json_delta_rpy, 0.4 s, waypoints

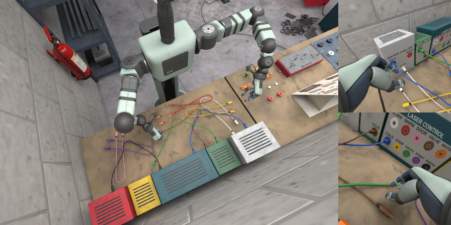R 360 -222 47, 2 37 -93, 100 4 4, 9, tips 9 23 104, 13 52 105, 5 37 63, -8 34 56. L 414 290 253, -5 -59 -81, -100 9 0, 12, tips 12 -22 104, 13 -57 106, 5 -36 62, -8 -34 55. Base. Camera 621 -200 1092, -35 8 -93, 41 91 -8

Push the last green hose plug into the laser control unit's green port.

{"right": {"position": {"x": -7.1, "y": -2.2, "z": 22.8}, "rotation": {"roll": 0.3, "pitch": -0.2, "yaw": -0.1}, "grip": 0.16, "thumb": {"thumb_x": 3.6, "thumb_y": -1.4, "thumb_z": 0.0}, "index": {"index_x": -0.5, "index_y": 4.3, "index_z": 0.0}, "middle": {"middle_x": 0.0, "middle_y": 0.0, "middle_z": 0.2}, "ring": {"ring_x": 0.0, "ring_y": 0.1, "ring_z": 0.0}}, "left": {"position": {"x": 0.3, "y": 0.5, "z": -0.4}, "rotation": {"roll": 0.1, "pitch": -0.1, "yaw": 0.0}, "grip": 0.14, "thumb": {"thumb_x": 0.2, "thumb_y": 0.4, "thumb_z": 0.0}, "index": {"index_x": -0.1, "index_y": 0.3, "index_z": 0.0}, "middle": {"middle_x": -0.1, "middle_y": -0.1, "middle_z": 0.7}, "ring": {"ring_x": -0.6, "ring_y": 0.0, "ring_z": 0.0}}, "base": {"forward": 0.1, "left": 0.1, "turn_left": 0.0}}
